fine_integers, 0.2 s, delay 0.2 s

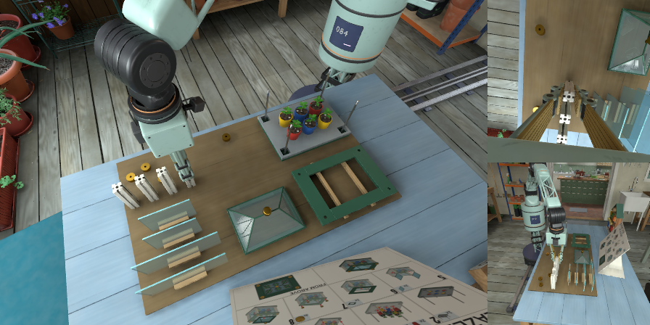R 1054 18 103, 0 0 -100, 43 90 0, 23. Base. Camera 1188 348 680, -38 -34 -86, -66 75 -1
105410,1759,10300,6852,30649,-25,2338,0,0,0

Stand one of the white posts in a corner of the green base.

105203,1803,13933,6856,30652,-29,1783,4,8,-5
